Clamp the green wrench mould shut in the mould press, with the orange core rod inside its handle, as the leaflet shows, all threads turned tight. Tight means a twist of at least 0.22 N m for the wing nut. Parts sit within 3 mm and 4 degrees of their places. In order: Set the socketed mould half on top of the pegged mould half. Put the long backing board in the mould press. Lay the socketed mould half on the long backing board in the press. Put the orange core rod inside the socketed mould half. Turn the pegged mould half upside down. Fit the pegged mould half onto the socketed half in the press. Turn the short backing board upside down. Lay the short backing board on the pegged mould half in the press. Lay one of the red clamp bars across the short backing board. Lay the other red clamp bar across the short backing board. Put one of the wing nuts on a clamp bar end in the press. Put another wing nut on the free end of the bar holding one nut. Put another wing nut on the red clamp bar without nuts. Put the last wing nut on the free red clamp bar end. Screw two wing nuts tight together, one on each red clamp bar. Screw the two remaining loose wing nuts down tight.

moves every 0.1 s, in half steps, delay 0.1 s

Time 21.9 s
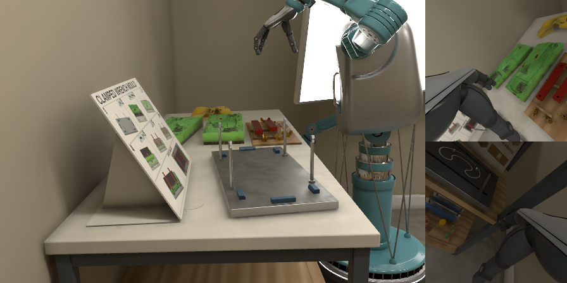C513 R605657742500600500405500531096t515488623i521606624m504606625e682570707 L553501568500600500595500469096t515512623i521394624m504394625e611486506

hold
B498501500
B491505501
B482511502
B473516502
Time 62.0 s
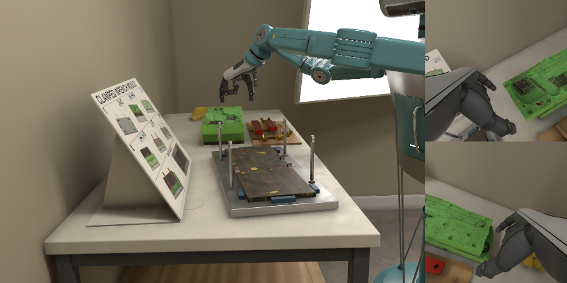C513 R535537669494594466402501521054t515500625i515593626m506544574e618525653 L517537556504594534600498491053t515499625i515406625m506456574e582502477

hold
hold
hold
hold
B502496503
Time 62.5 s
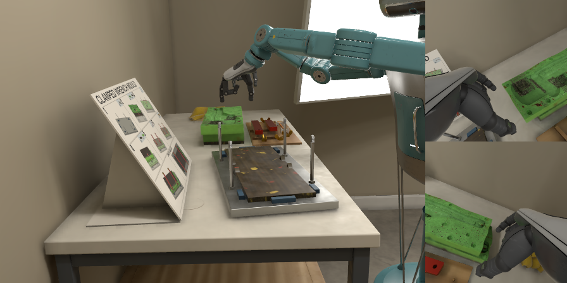C513 R535537669494594467402501521054t515500625i515593626m506544574e618525653 L517537556504594534600499491053t515499625i515406625m506456574e582502477

B508485510
B515471519
B520463525
B520463526
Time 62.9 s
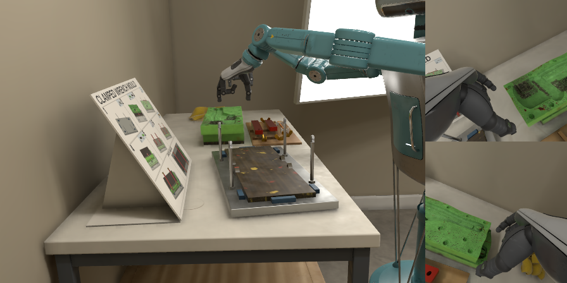C513 R528537670495594467402501518054t515500625i515593626m506544574e611525658 L514537557503594535600499495053t515499625i515406625m506456574e581502481

B515471520
B507486510
hold
hold
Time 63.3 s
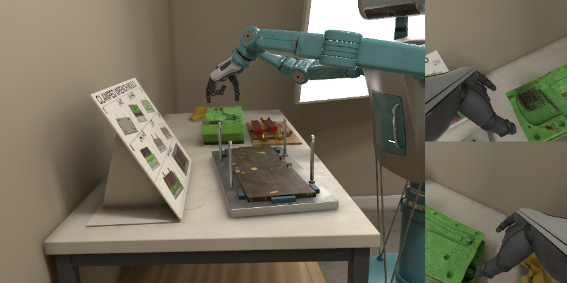C513 R513538674497594466401502512054t515500625i515593626m506544574e598525666 L506538560501594534600499501053t515499625i515406625m506456574e578502487

hold
hold
hold
hold
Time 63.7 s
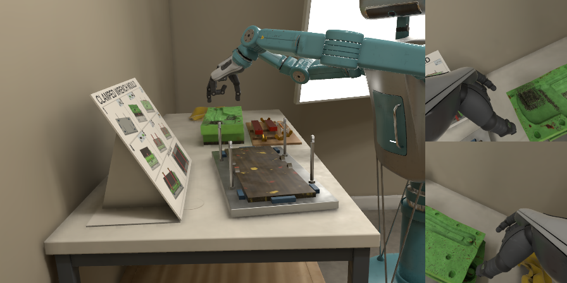C513 R514537673497594466401501513054t515500625i515593626m506544574e598525665 L507537559501594534600499500053t515499625i515406625m506456574e579502487

R500530500 L500530500
R502560501 L502560501
R502572501 L502576501
R502564499 L502568499
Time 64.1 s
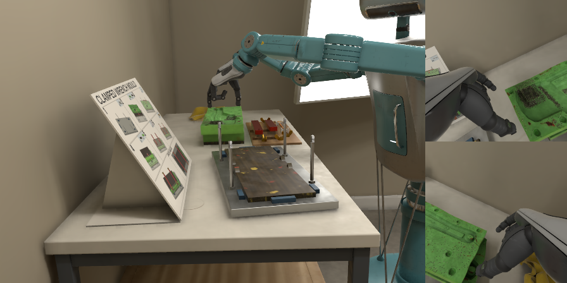C513 R514543673497594466401501513054t515500625i515593626m506544574e600529666 L507544559501594534600499500053t515499625i515406625m506456574e578505486

R502540499 L502542499
L500514500
hold
hold
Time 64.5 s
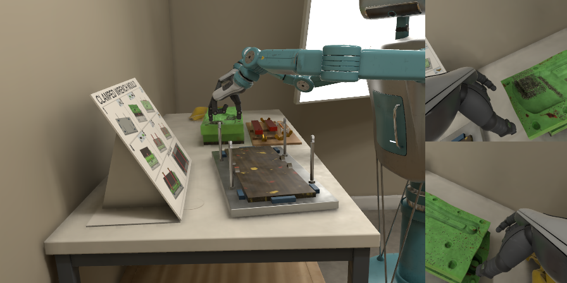C513 R515552673497594466401501513054t515500625i515593626m506544574e603535667 L507553559501594534600499500053t515499625i515406625m506456574e578510485

R498526493 L499524504
R497552489 L499548510e500518508
R498564487 L498560512
R500556487 L500552515
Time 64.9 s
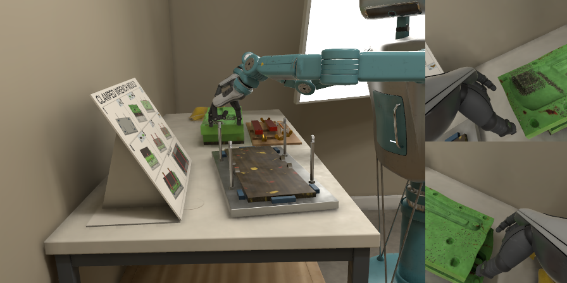C513 R514559672497594466401501513054t515500625i515593626m506544574e604538667 L507560560501594534600499500053t515499625i515406625m506456574e577512486

R498534485500502500500 L502532515
R499512483 L501510517
R499502477 L501500523
R499502470 L503500530
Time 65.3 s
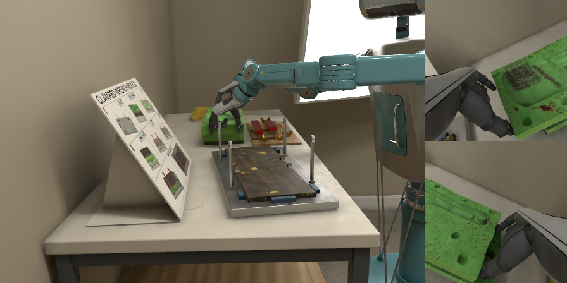C513 R514565669496594467401501513053t511500624i515593626m506544574e606542666 L507565563501594534600499500053t512499624i515406625m506456574e577516489

R497504470t506500500 L503502530501500498500
R497504470 L505502531t508500501i501500500
R497504470i503499500m500500499 L505502531t512500501
R497506468i504498501 L507502531t514500501
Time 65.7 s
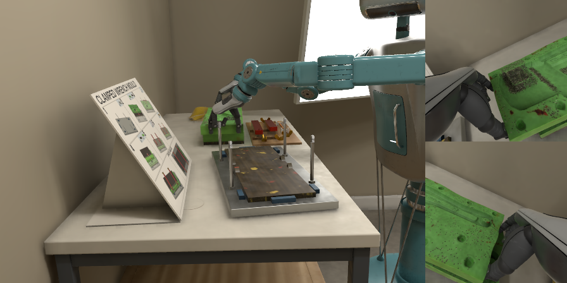C513 R514565666496595468401501514053t504501623i511594625m506544574e606543666 L507565566502594533600498501054t505500623i513406625m506456574e577516493

R496504465t512500502m500500498 L507502531t516499501
R495504463i504497501 L506502533t517499501i503501500
R495506463 L508502534t519499501i504501500
R495504461 L509500532t520498502i504500501
